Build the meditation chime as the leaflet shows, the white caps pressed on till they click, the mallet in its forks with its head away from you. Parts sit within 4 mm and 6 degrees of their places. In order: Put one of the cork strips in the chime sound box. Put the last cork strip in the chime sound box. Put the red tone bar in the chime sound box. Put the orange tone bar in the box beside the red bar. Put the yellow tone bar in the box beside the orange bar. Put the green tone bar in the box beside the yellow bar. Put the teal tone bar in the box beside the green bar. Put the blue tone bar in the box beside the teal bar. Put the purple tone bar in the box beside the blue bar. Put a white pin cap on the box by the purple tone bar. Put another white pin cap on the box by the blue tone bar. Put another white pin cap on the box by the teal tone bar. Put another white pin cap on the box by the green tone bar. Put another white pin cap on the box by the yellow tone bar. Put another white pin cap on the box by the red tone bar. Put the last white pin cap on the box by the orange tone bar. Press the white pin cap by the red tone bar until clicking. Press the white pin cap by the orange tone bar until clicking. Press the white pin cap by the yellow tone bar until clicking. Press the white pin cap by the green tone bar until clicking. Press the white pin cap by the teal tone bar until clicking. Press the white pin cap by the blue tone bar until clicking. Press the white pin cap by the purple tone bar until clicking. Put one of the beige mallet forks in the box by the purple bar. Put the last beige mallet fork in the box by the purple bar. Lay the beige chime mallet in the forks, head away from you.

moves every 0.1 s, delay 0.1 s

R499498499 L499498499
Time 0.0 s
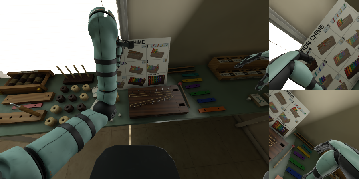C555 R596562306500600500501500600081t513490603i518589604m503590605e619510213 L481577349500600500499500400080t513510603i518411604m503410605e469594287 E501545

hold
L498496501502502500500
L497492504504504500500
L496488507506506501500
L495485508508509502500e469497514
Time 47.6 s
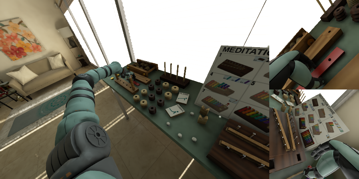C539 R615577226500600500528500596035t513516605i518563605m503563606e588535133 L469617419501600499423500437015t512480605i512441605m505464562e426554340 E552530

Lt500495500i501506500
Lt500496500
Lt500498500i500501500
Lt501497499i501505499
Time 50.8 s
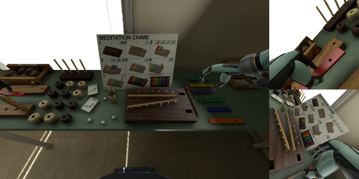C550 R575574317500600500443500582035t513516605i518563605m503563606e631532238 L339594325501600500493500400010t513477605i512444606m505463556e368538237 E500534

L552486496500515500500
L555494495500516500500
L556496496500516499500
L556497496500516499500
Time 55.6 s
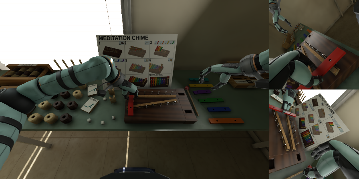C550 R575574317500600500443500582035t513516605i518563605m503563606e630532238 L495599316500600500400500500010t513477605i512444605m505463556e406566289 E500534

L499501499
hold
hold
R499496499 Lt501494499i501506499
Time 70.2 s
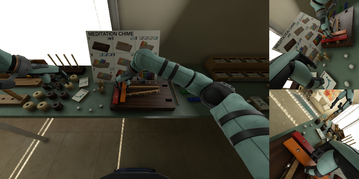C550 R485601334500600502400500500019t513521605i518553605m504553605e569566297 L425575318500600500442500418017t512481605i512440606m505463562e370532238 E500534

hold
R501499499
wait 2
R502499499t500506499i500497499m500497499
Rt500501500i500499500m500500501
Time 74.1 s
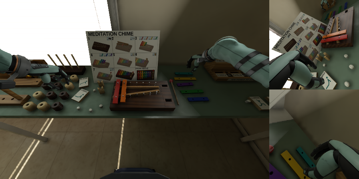C550 R588599369500600500496500600032t513517605i518562605m504562605e613557276 L425575318500600500442500418017t512481605i512440606m505463562e370532238 E500534

R499529498500502500500
R499515499
R500503499
hold
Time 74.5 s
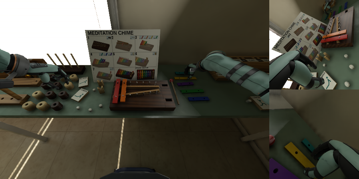C550 R588609369499600500500500600032t513517605i518562605m504562605e613559275 L425574318500600500442500418017t512481605i512440606m505463562e370531238 E500534

hold
hold
hold
R499499499
hold
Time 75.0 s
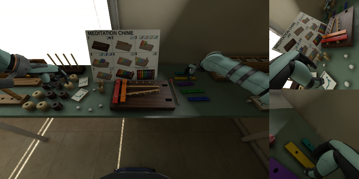C550 R588609369500600500500500600032t513517605i518562605m504562605e613559275 L425574318500600500442500418017t512481605i512440606m505463562e370531238 E500534

hold
R500498499
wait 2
R500505500
R500511500501500499500
R500511500
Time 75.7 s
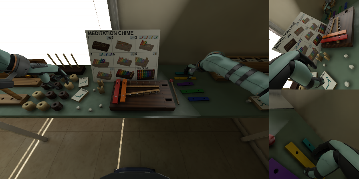C550 R588611369500600500500500600032t513517605i518562605m504562605e612561276 L425574318500600500442500418017t512481605i512440606m505463562e370531238 E500534

R500507499
R500502499500500500500
hold
hold
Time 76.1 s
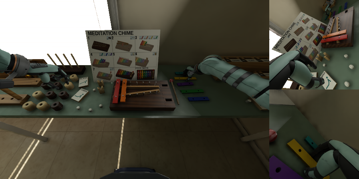C550 R588614370500600500500500600032t512518604i518562605m504562605e612562276 L425574318500600500442500418017t512481605i512440606m505463562e370531238 E500534

Rt500502500i500497500m499498500
Rt500504500i500495500m499496500
Rm500496500
Rt500505500i500495500m500496500
Rt501505500i500495500m500495500
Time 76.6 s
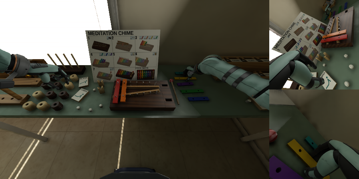C550 R588614370500600500500500600028t512518605i518558605m503559605e612562276 L425574318500600500442500418017t512481605i512440606m505463562e370532238 E500534

Rt501506500i500495500
Rt500506500i500494500m500495500
Rt500504500i500494500m500495500
Rt500504499i500498499m501500500
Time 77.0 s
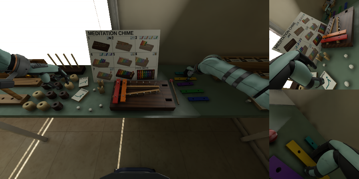C550 R588614370500600500500500600021t512520605i518554606m503554605e612562277 L425574318500600500442500418017t512481605i512440606m505463562e370532239 E500534

Rt501508498i499496498m500500499
Rt501513497i499494498m500499499
R501501499i499493498m500497499
Rt501513497
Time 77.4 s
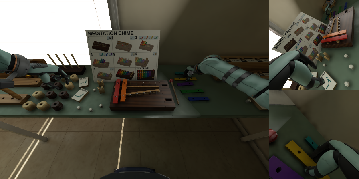C550 R588614370500600500500500600020t512521605i518553605m503554605e612562277 L425574318500600500442500418017t512481605i512440606m505463562e370532238 E500534

hold
Ri500493498m500497499
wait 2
R501486499
R501470499500499500500
R500456499500495500500
R497451497500490500500
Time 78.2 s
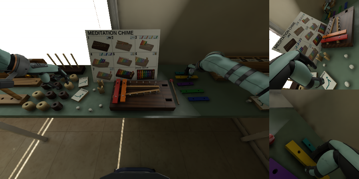C550 R588606369500600500498500600020t512521605i518553606m503554605e613557275 L425574318500600500442500418017t512481605i512440606m505463562e370531238 E500534

R492453495500486500500
R485460493500484500500
R475470490500483500500
R467480487500482500500
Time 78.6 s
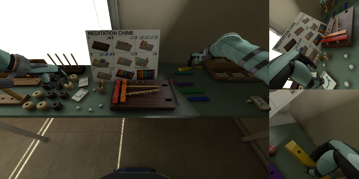C550 R583587367501600500477500597020t512521605i518553606m503554605e613551276 L425574318500600500442500418017t512481605i512440606m505463562e370531238 E500534

R463489486500482501500
R461495484500482501500
R460499484500482500500
R460501484500482500500
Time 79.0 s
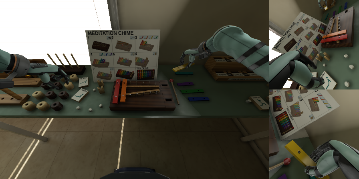C550 R566583361501600501451500587020t512521605i518553606m503554605e612552277 L425574318500600500442500418017t512481605i512440606m505463562e370531238 E500534

R460501484499482501500e489503510
R460500484499482501500
R460499484500483500500
R461500484500483500500
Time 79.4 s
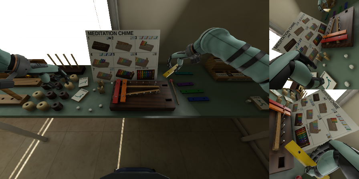C550 R545584354500600500426500568020t512521605i518553606m503554605e607553282 L425575318500600500442500418017t512481605i512440606m505463562e370531238 E500534

R461500485500482500500
R461500485500482501500
R461499484500483501500
R461499484500483500500
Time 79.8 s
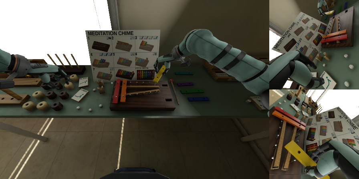C550 R530585348500600500412500548020t512521605i518553606m503554605e599556287 L425575318500600500442500418017t512481605i512440606m505463562e370531238 E500534

R461500484500482500500
R461500484500482501500
R461500484500482501500
R461501484500483500500
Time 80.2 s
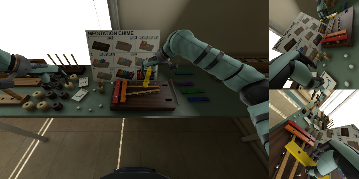C550 R512586342500600501403500522020t512521605i518553606m503554605e588558293 L425575318500600500442500418017t512481605i512440606m505463562e370531238 E500534

R460504484500485500500
R462508485500487500500
R475515489500492500500
R489518494
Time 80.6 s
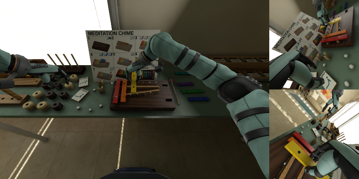C550 R495589335501600500400501500020t512521605i518553606m503554605e576561297 L425575318500600500442500418017t512481605i512440606m505463562e370531238 E500534

R498511497
hold
hold
hold
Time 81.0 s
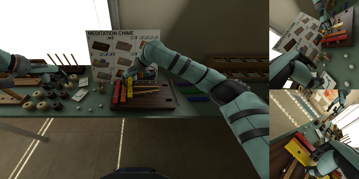C550 R493594335500600500400500500020t512521605i518553606m503554605e575563296 L425575318500600500442500418017t512481605i512440606m505463562e370531238 E500534

Rt502512498
hold
R502499499
hold
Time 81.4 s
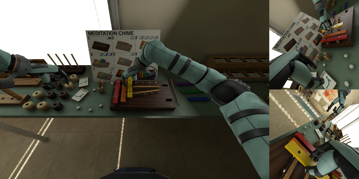C550 R493594335500600500400500500020t513521605i518553606m503554605e576563296 L425575318500600500442500418017t512481605i512440606m505463562e370531238 E500534

R502498499
hold
hold
hold
R501499499500501501500
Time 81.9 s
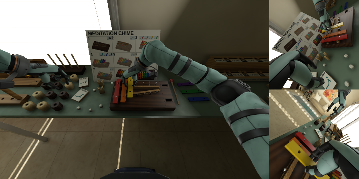C550 R494594335500600500400500500020t513521605i518553606m503554605e576563296 L425575318500600500442500418017t512481605i512440606m505463562e370531238 E500534

R501500499501502501500
R501502499
R501503499
R501504499
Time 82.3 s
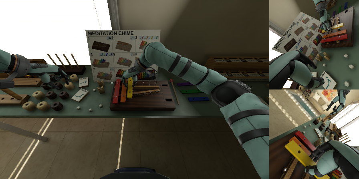C550 R494595335499600501400499502020t513521605i518553606m503554605e577564296 L425575318500600500442500418017t512481605i512440606m505463562e370531238 E500534

R501504499
R501503499
R501503499
R501504499
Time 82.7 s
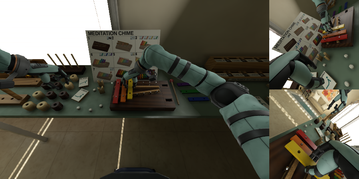C550 R494598335499600501400499502020t513521605i518553606m503554605e577566296 L425575318500600500442500418017t512481605i512440606m505463562e370531238 E500534

R501504499
R501504499
R501503498
R501501498
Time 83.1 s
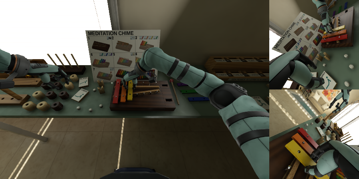C550 R494600335499600501400499502020t513521605i518553606m503554605e577567295 L425575318500600500442500418017t512481605i512440606m505463562e370531238 E500534

R501499499
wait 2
Rt500506498i500496499m500498499
R501499499t500501500i500499500m500500501
Rt500499500i500501500m500501500
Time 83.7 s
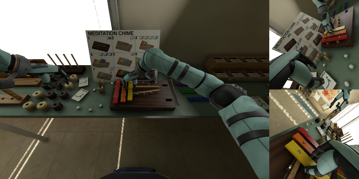C550 R494600335499600501400499502020t513521605i518553606m503554605e577567295 L425575318500600500442500418017t512481605i512440606m505463562e370531238 E500534

R502499499t500499500i500502500m500502500
R502499499t500499500i500503500m500503500
R502498499t500498500i500503500m500504500
R502495499t500494499i500508499m500510500
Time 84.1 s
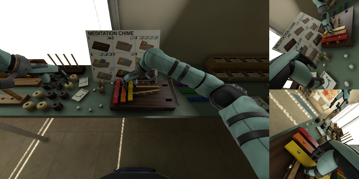C550 R494600335499600501400499502024t513519605i518556606m503556605e577567295 L425575318500600500442500418017t512481605i512440606m505463562e370532238 E500534

R502491499t500496499m500511500
R501488499m500505500
R502485499
R510481499500502500500m500498500
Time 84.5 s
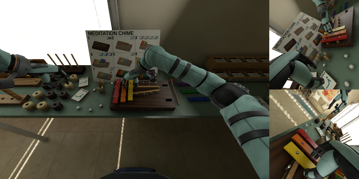C550 R495597335500600501400499502036t512515604i518563605m503565605e577565296 L425575318500600500442500418017t512481605i512440606m505463562e370531238 E500534

R519479500500504500500
R531484501500509500500
R540490501500515500500t500501500
R543493502499517500500
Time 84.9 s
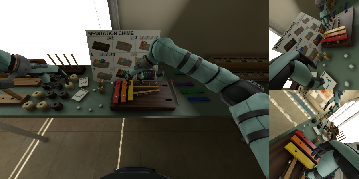C550 R505590335500600501401500513036t512515604i518563605m503563605e589561292 L425575318500600500442500418017t512481605i512440606m505463562e370531238 E500534

R542494502499518500500
R541495502500518500500
R542496501500517500500
R542496502499517500500
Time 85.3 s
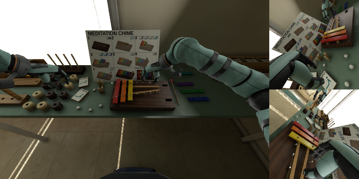C550 R523588337499600501408499539035t513516604i518563605m503563605e604558284 L425575318500600500442500418017t512481605i512440606m505463562e370531238 E500534

R542496502499518500500
R541495502500518500500
R541495502500518499500
R542496501500518499500
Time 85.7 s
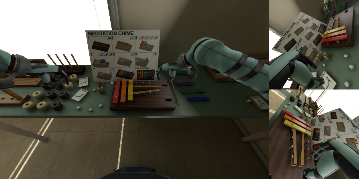C550 R542587338499600501422499563035t513516604i518563605m503563605e615553274 L425575318500600500442500418017t512481605i512440606m505463562e370531238 E500534

R542495502500517500500
R542495502500517500500
R541495502500518500500
R541496502500518500500
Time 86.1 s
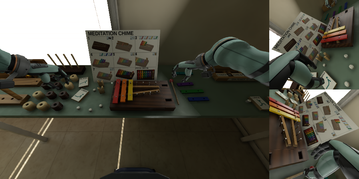C550 R561585339500600501442499582035t513516604i518563605m503563605e623549263 L425575318500600500442500418017t512481605i512440606m505463562e370532238 E500534

R541497502500518499500
R540501501499518500500
R539506501500517500500
R534517501500517499500
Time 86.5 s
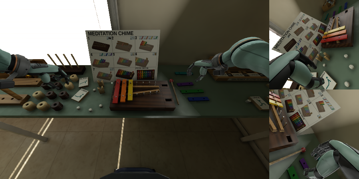C550 R579586340499600500467500594035t513516604i518563605m503563605e627545255 L425575318500600500442500418017t512481605i512440606m505463562e370532238 E500534

R526527501500517499500
R515535501500516500500
R507540500500512500500e498513506
R502536499500507500500
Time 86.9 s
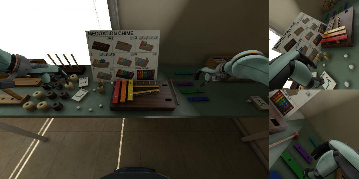C550 R588599341499600500491500600035t513516604i518563605m503563605e628548254 L425575318500600500442500418017t512481605i512440606m505463562e370532238 E500534

R499527499
R499514499
R500503498
hold
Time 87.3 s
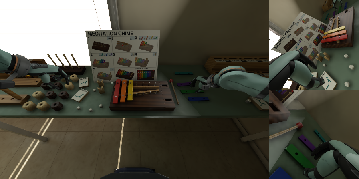C550 R589610341499600500495500600035t513516604i518563605m503563605e628552255 L425575318500600500442500418017t512481605i512440606m505463562e370532238 E500534

hold
hold
hold
R499498500
hold
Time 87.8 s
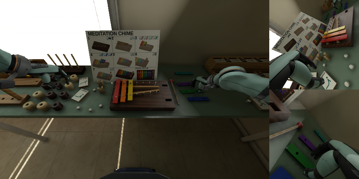C550 R588610341500600500495500600035t513516604i518563605m503563605e628552255 L425575318500600500442500418017t512481605i512440606m505463562e370532238 E500534

hold
hold
R500506500500500499500
R500512500
R500511500
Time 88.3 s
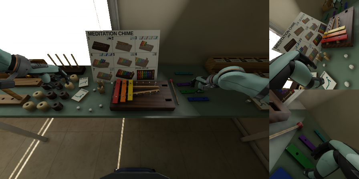C550 R588613342500600500495500600035t513516604i518563605m503563605e627554256 L425575318500600500442500418017t512481605i512440606m505463562e370532238 E500534

R500507499
R500503499
hold
hold
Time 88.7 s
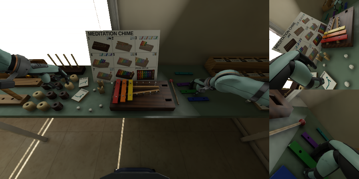C550 R588614342500600500495500600035t512516604i518563605m503563605e627555256 L425575318500600500442500418017t512481605i512440606m505463562e370532239 E500534

hold
Rt500504500i500496500m500496500
hold
Rm500496500
Rt501505500i500496500m500496500
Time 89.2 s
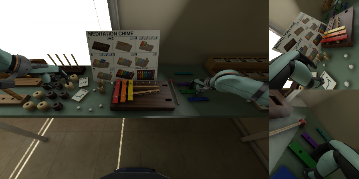C550 R588614342500600500495500600031t512516604i518560605m503560605e627555256 L425575318500600500442500418017t512481605i512440606m505463562e370532239 E500534

Rm500496500
Ri500497500m500496500
R501501499501500500500t501506500i500497500m500496500
Ri500497500m500496500
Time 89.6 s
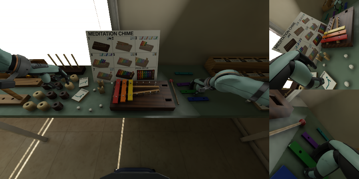C550 R588614342500600500495500600026t512517605i518557605m503555605e627555256 L425575318500600500442500418017t512481605i512440606m505463562e370532239 E500534

Ri500497500m500495500
Rt500507499i500497500m500495500
Rt500502500i500497501m500501500
Ri500497501m500501500
